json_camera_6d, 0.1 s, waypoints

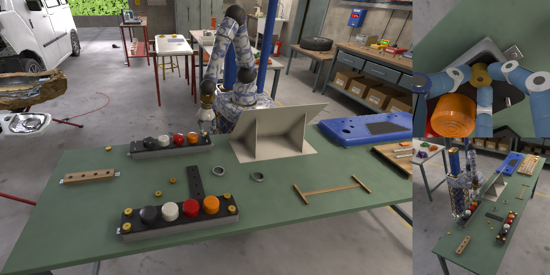R -10 -22 1153, -8 84 53, 54 48 -69, 18, tips 0 -19 146, 17 6 146, -9 10 145. Base. Camera 700, 1 -82 -57
{"arm": {"position": [-0.010, -0.022, 1.153], "rotation": [0.836, -0.236, 0.496, 0.544, 0.483, -0.687], "gripper": 0.018, "thumb": [0.000, -0.019, 0.146], "index": [0.017, 0.006, 0.146], "middle": [-0.009, 0.010, 0.145]}, "base": [0.000, 0.000, 0.000]}

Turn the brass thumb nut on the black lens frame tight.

{"arm": {"position": [-0.009, -0.028, 1.150], "rotation": [0.840, -0.231, 0.491, 0.537, 0.484, -0.691], "gripper": 0.021, "thumb": [0.000, -0.021, 0.146], "index": [0.018, 0.008, 0.146], "middle": [-0.010, 0.010, 0.145]}, "base": [0.000, 0.000, 0.000]}
